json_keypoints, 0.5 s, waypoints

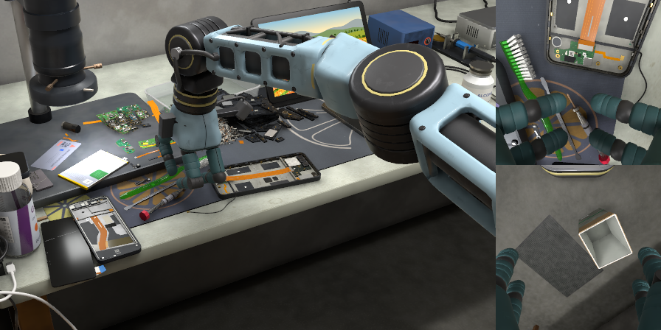R 411 3 60, 0 0 -100, 0 100 0, 112, tips 19 -66 131, 19 66 131, -19 66 131, -19 -66 131. L 415 716 17, -1 11 -99, -69 -72 -8, 18, tips 18 17 109, 19 -17 109, -19 -17 109, -19 17 109. Camera -311 407 555, 81 24 -54, 29 -96 1
{"right": {"points": [411.3, 3.5, 180.2, 411.2, -62.7, 60.4, 411.0, 69.0, 60.1], "thumb": [18.6, -65.8, 131.2], "index": [18.6, 65.7, 131.2], "middle": [-18.6, 65.7, 131.2], "ring": [-18.6, -65.7, 131.2]}, "left": {"points": [416.2, 702.8, 136.2, 402.0, 702.8, 15.5, 428.6, 730.2, 18.5], "thumb": [18.5, 17.3, 108.8], "index": [18.6, -17.2, 108.9], "middle": [-18.6, -17.1, 109.0], "ring": [-18.6, 17.4, 108.9]}}

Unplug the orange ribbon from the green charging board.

{"right": {"points": [411.3, 3.6, 180.2, 411.2, -62.6, 60.4, 411.1, 69.1, 60.1]}, "left": {"points": [453.5, 676.1, 129.7, 430.4, 690.8, 11.3, 466.9, 702.5, 11.9], "thumb": [18.5, 17.4, 108.4], "index": [18.6, -17.3, 108.8], "middle": [-18.6, -17.1, 108.5], "ring": [-18.6, 16.8, 108.2]}}
